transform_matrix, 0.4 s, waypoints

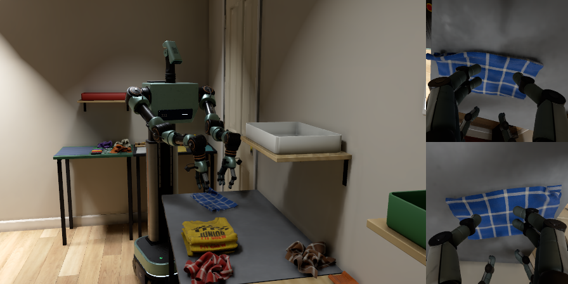R 645 -70 848, 1 16 -99, -99 11 1, 50, tips 0 -34 146, 12 33 146, -12 33 147. L 645 58 849, 1 -16 -99, 99 12 -1, 50, tips 0 35 146, 12 -33 147, -12 -33 147. Base. Camera 2261 -909 1413, -86 47 -18, 48 88 1
right matrix: -0.110 -0.994 0.008 0.645 -0.982 0.109 0.155 -0.070 -0.155 0.010 -0.988 0.848; gripper: 0.050; thumb: 0.000 -0.034 0.146; index: 0.012 0.033 0.146; middle: -0.012 0.033 0.147
left matrix: -0.116 0.993 0.008 0.645 0.981 0.116 -0.156 0.058 -0.155 -0.010 -0.988 0.849; gripper: 0.050; thumb: 0.000 0.035 0.146; index: 0.012 -0.033 0.147; middle: -0.012 -0.033 0.147
base: 0.000 0.000 0.000

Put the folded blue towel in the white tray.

right matrix: -0.101 -0.995 0.009 0.628 -0.991 0.102 0.086 -0.063 -0.087 0.000 -0.996 0.792; thumb: 0.000 -0.035 0.146; middle: -0.012 0.033 0.146
left matrix: -0.104 0.995 0.005 0.627 0.991 0.104 -0.087 0.041 -0.087 -0.004 -0.996 0.792; gripper: 0.051; index: 0.012 -0.034 0.147
